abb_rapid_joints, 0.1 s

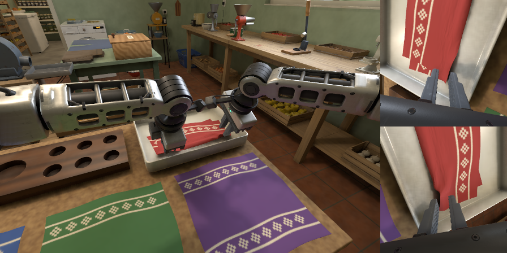R joints 92 49 -95 94 76 -66 -51, 563 -224 826, 41 8 -91, 89 17 42, 19. L joints 93 3 -97 79 69 -83 -1, 527 -34 825, 42 8 -90, -89 -17 -43, 19. Torso joints 273. Base. Head -12 35. Camera 126 -18 1163, 80 -17 -57, -21 -98 0
T_ROB_R: MoveAbsJ [92.2,48.6,-95.2,94.4,76.0,-66.2,-51.3], vmax, fine, tool0;
T_ROB_R: g_MoveTo 19.0;
T_ROB_L: MoveAbsJ [93.4,3.4,-96.9,79.2,69.2,-83.2,-1.1], vmax, fine, tool0;
T_ROB_L: g_MoveTo 18.9;
Set_torso [273.1];
Set_base [0.0,0.0,0.0];
Set_head [-12.0,35.0];

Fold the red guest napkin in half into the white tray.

T_ROB_R: MoveAbsJ [93.4,49.6,-94.5,96.1,76.8,-67.9,-51.0], vmax, fine, tool0;
T_ROB_L: MoveAbsJ [94.6,3.5,-95.8,80.3,70.1,-84.8,-0.7], vmax, fine, tool0;
Set_base [-0.1,0.0,0.0];
Set_head [-11.8,35.0];
